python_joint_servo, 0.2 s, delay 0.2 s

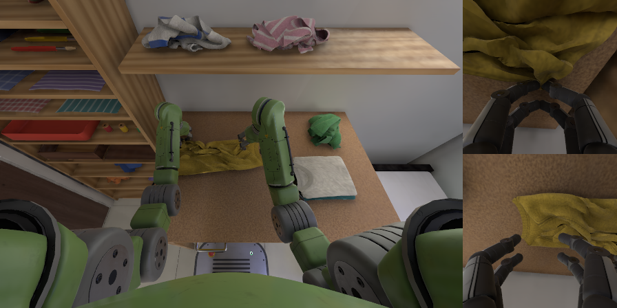R joints -14 -12 64 75 125 140 38, 529 -90 919, 29 6 -96, -19 98 0, 60, tips 18 -38 146, 18 38 147, -18 38 146, -18 -38 146. L joints 4 11 34 65 34 -109 -52, 642 242 822, 34 5 -94, -13 99 0, 0, tips 19 9 145, 18 -7 143, -18 -5 143, -18 5 143. Torso joints 662. Base. Head 0 57. Camera 103 0 1495, 54 0 -84, 0 -100 0
right.servo_j([-0.244, -0.217, 1.113, 1.312, 2.177, 2.451, 0.666])
right.gripper.move(0.060)
right.move_thumb(0.018, -0.038, 0.146)
right.move_index(0.018, 0.038, 0.147)
right.move_middle(-0.018, 0.038, 0.146)
right.move_ring(-0.018, -0.038, 0.146)
left.servo_j([0.068, 0.194, 0.590, 1.135, 0.590, -1.908, -0.902])
left.gripper.move(0.000)
left.move_thumb(0.019, 0.009, 0.145)
left.move_index(0.018, -0.007, 0.143)
left.move_middle(-0.018, -0.005, 0.143)
left.move_ring(-0.018, 0.005, 0.143)
torso.move(0.662)
base.move(0.000, 0.000, 0.000)
head.move(-0.001, 1.000)

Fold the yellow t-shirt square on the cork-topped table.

right.move_thumb(0.018, -0.037, 0.146)
left.servo_j([0.069, 0.161, 0.613, 1.175, 0.594, -1.911, -0.900])
left.move_thumb(0.019, -0.012, 0.133)
left.move_index(0.018, 0.021, 0.127)
left.move_middle(-0.018, 0.021, 0.127)
left.move_ring(-0.018, -0.021, 0.127)
